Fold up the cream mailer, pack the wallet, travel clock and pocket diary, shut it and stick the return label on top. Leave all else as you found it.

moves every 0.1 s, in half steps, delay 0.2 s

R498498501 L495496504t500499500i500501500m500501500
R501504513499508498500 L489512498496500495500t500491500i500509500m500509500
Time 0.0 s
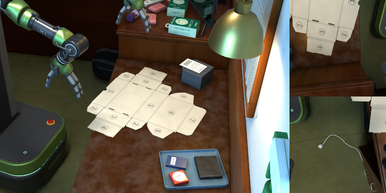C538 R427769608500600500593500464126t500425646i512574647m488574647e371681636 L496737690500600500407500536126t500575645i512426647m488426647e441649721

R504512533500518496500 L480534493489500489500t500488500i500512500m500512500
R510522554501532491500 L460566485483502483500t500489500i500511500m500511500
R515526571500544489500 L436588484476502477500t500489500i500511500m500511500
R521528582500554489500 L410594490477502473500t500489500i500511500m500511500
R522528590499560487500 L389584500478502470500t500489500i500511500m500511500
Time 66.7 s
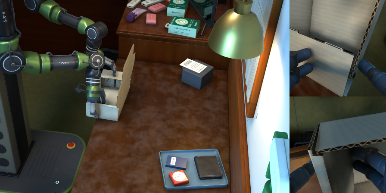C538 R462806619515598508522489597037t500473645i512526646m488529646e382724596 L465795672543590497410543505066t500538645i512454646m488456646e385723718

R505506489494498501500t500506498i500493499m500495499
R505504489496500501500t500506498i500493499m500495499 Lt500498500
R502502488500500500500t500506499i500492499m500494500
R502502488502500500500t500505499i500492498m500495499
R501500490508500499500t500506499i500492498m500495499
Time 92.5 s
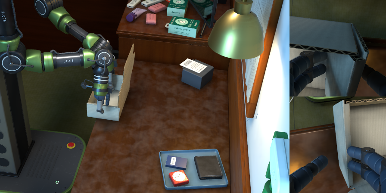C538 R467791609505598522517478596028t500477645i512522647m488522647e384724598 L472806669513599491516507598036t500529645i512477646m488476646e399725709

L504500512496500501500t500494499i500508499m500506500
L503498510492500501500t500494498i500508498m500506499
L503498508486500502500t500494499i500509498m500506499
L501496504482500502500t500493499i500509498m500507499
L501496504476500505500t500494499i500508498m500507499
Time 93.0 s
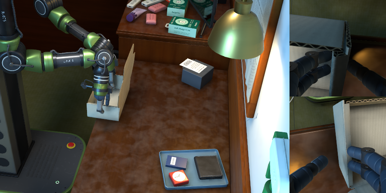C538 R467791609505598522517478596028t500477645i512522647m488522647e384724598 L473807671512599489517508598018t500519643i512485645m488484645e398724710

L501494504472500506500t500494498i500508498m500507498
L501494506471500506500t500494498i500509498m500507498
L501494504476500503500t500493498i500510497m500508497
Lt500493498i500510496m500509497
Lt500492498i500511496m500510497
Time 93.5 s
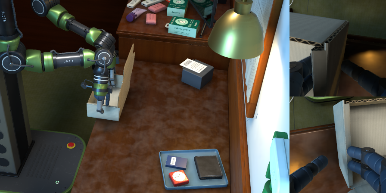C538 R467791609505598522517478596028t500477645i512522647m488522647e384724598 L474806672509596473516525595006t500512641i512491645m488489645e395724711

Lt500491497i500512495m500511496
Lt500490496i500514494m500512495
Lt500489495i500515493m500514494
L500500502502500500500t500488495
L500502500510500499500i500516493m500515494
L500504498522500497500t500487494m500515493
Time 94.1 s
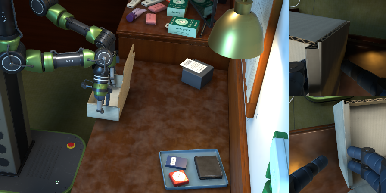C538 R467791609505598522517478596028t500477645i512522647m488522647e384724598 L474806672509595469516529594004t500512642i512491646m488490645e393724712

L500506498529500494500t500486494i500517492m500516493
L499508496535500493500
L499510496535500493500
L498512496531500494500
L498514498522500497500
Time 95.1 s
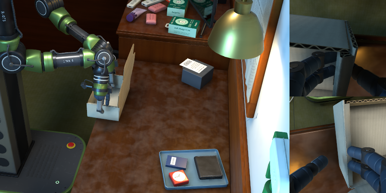C538 R467791609505598522518478596028t500477645i512522646m488522647e384724598 L474807671514599495517502599003t500513643i512493645m488492644e400724708

Ri500502502 L498502502t500496499i500504499m500503499
L498498502t500501500i500499500m500499500
Rm500497500 L498496502t500502500i500498500m500498500
L500496500t500503500i500497500m500497500
Lt500504500i500497500m500497500
Lt500507501i500489500m500490501
Lt500505502i500488501m500488502
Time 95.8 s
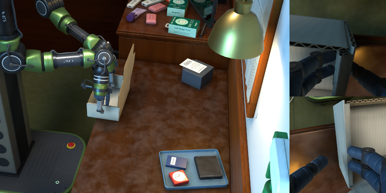C538 R467791609505598522517478596028t500477645i512522646m488522646e384725598 L474807671513599496517502599009t500515643i512489645m488489645e400725708

Lt500504502i500488501m500489501
Li500492501m500492501
Li500495500m500495500
Lt500501500i500498500
L498500500m500502500
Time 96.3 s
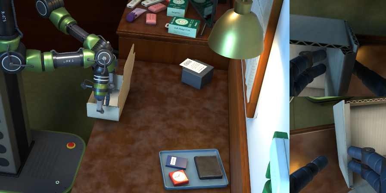C538 R467791609505598521517478596028t500477645i512522646m488522647e384724598 L474806671513599496517502599030t500522645i512475647m488475647e400725708

L498500502i500502500m500505500
Li500503500
Li500504500m500505500
Ri500501502 Li500504500m500505499
hold
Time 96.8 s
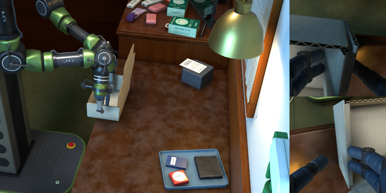C538 R467791609505598522517478596028t500477645i512522646m488522647e384724598 L474806671514599496517502599032t500523645i512474647m488475647e400725708

Lm500504499
Li500502500
Li500502500m500504500
hold
L498496498494500503500t500496501i500505500m500501500
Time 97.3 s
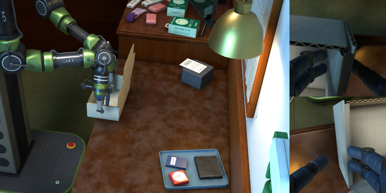C538 R467791609505598522517478596028t500477645i512522647m488522647e384724598 L474807671514599496517502599029t500523645i512477647m488478647e400725708

L499492496487500508500i500505500m500500499
L499490496477502513500t500495500i500506500m500499500
L500490500470502516500t500494500i500500499m500499500
L501490506464502515500t500494499i500499499
L501490508459502513500t500499500i500503499m500501500
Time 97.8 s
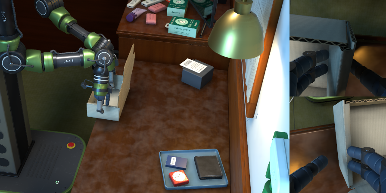C538 R467791609504598522518478596028t500477645i512522647m488522647e384724598 L473806671511599492517506598024t500520646i512480647m488479647e399725709

L503490510463502511500t500493497i500511497m500507498
L501496510t500484492i500518494m500514495
L501498508486500504500t500478488i500521492m500518493
Ri500503502m500499500 L501500504494500501500t500482491i500515494m500513495
Li500513495m500511496
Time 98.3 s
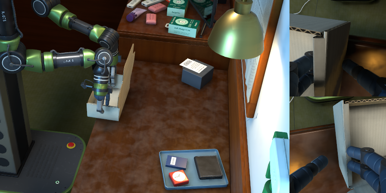C538 R467791609504598521518478596027t500477645i512521647m488521646e384724598 L473804671502595469516531594015t500515645i512483646m488481646e395724711

hold
Ri500504501m500500501 Lm500512496
Li500514495
R494514501i500504502
Ri500504502
Rm500501500 Lm500513495
Ri500505502 L500500498506500499500
L499502496518500498500
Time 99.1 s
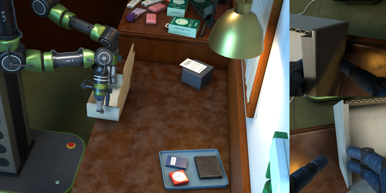C538 R467791609505598521517478596027t500477645i512521646m488521646e384724598 L474804672501594465516534593005t500509642i512488645m488487644e395724711

Rm500501501 L499504496531500494500
L497508494539500493500
L497510494545500492500
L497512494547500492500
Rm500500501 L499510494541500493500
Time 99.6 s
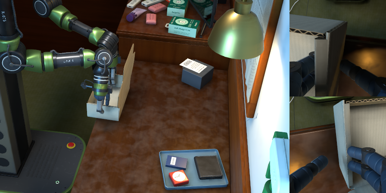C538 R467791609504598521518478596028t500477645i512523646m488522646e384724598 L474805672503598481517519597004t500510643i512489645m488489644e397724710

Ri500503502m500499501 L499510496529500494500
L500512498518500496500t500483492i500511497
hold
Ri500502502
Rm500498501
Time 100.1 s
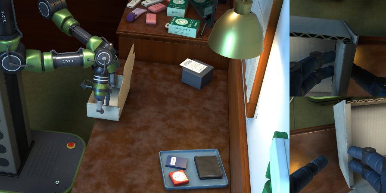C538 R467791609505598521518478596029t500477645i512523647m488523647e384724598 L474806671508600503517496598004t500511643i512490644m488490643e404724705

Ri500501502
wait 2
Rm500498500 L499506504484500504500
L499504504469500506500
L499502506457500508500
L499504506451500508500
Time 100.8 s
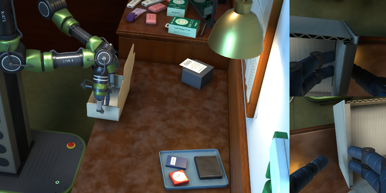C538 R467791609505598522518478596029t500477645i512523647m488523647e384724598 L474806672507600501517498599004t500511643i512490645m488490643e404724705

Ri500501501m500498500 L499504506447500509500
L499504506447500509500m500512494
Rm500498500 L499504504457500508500
L498504502470500504500
L498502498490500501500t500485493i500513494m500515493
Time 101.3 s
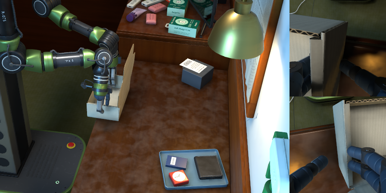C538 R467791609505598521518478596028t500477645i512522647m488522647e384724598 L474806672502595468516531594004t500509643i512489646m488488644e396724710

L498502496504500499500
hold
hold
Lt500486494
Ri500501501
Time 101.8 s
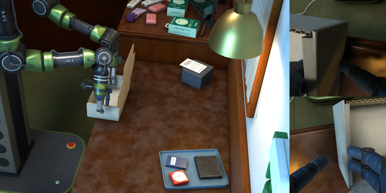C538 R467791609505598521517478596028t500477645i512522647m488522647e384724598 L474806672501593464516535592004t500509642i512489646m488487644e395724710

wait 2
R496510499498500500500t500491500i500511501m500508500
R496502497t500483500i500522501m500519500
R495490491496500501500t500481500i500529500m500527499 Lt500486495m500516492
R496472484492500501500i500520499m500521499
R496464482492500501500i500505499m500507500
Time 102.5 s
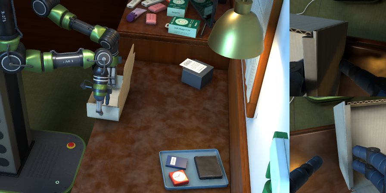C538 R467792609504598521518478596051t500466645i512535648m488533647e383725598 L474806672501594465516535592004t500509642i512489646m488487644e395724710

R496466488i500497499m500499500
R504472516i500495500m500497501
R514476547502502498500
R525482583505504495500
R533486611507506493500m500499500
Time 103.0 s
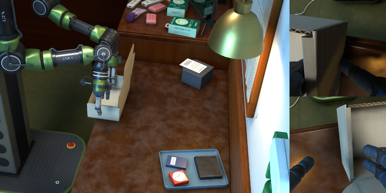C538 R467786607504598518518482597071t500457645i512545646m488544646e383724597 L474806672501594465516535592004t500509643i512488646m488487644e395724710

R536492622509506495500 Lt500487494i500515493m500517491
R540498624513506494500
R544506621520506495500
R548514621526504495500
R549520615528504496500 Lt500488495
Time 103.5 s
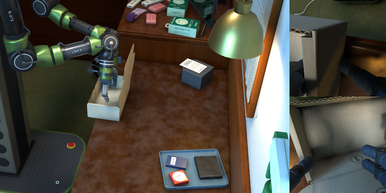C538 R473784627508597522520477595070t500456645i512543647m488543647e392724600 L474806672501594465516535592004t500509643i512488646m488487644e395724710

R546522607528504496500
R536522592524504497500
R526522579520504495500
R516522562514504496500
R510522547510504497500
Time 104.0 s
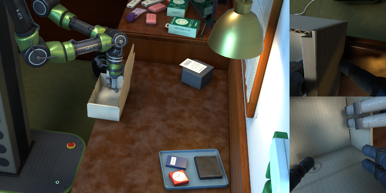C538 R482787649511592537522461590070t500456645i512543647m488543647e403723606 L474806672501594465516535592004t500509643i512488646m488487644e395724710

R506518529 Lm500518490
R502516516
R499510508502500500500
R498504502
Lt500489496
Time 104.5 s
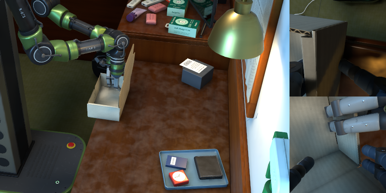C538 R485792659514589543524455586070t500456645i512543647m488543647e406722609 L474806672501594465516535592004t500509643i512488646m488487644e395724710

hold
hold
hold
hold
R496498499
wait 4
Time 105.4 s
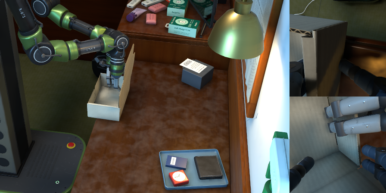C538 R485792659514589543523455586070t500456645i512543647m488543647e406722609 L474806672501594465516535592004t500509643i512488646m488487644e395724710

R500506498500496500500
R501512496500492500500
R501518496500492500500 Lt500489496m500519489
R499520496 L498506498
R500520498
R498520496 L498508498
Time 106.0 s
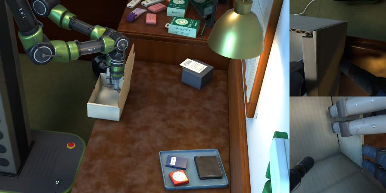C538 R485794658512589543521455587070t500456645i512543647m488543647e407722609 L474806672501594465516535592004t500509643i512488646m488487644e395724710

R498520496
hold
Ri500495501m500495501 L498508498
Ri500493501m500493501
Ri500491501m500492501
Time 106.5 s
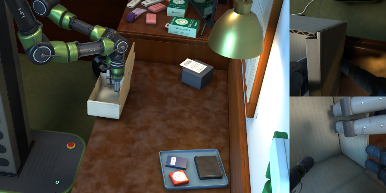C538 R485795658512588545519453586075t500456645i512548646m488548646e407722609 L474807672501594465516535592004t500509643i512489646m488488643e395724710

Ri500490501m500491501
Ri500489501m500490501
R498516496i500488501m500489501 L498510498
R498520496i500487500
R495526495m500489500
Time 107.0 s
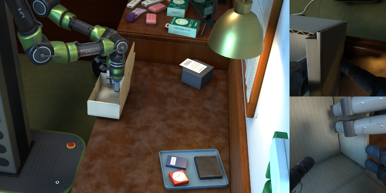C538 R485795658513588546519453586074t500456645i512548646m488547646e406722609 L474807672501594465516535592004t500509643i512489646m488488643e395724710

R495528493i500487500m500488500 L498512498
R495528493i500486500m500488500
Ri500485501m500487501
Ri500484501m500486501
Rm500485501
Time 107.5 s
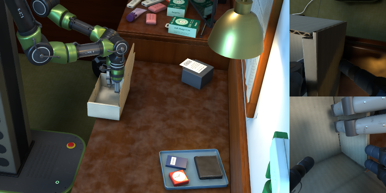C538 R485796658513587547519451585073t500456645i512547646m488547646e406722608 L474807672501594465516535592004t500508643i512488646m488487644e396724710

Ri500482501m500484501
Rm500483501
Ri500481500m500482500 Lt500493498i500512495m500515493
Ri500481500m500482500 L498504498t500498500i500504499m500505498
Ri500481500 L498498498t500501500i500499500m500499500
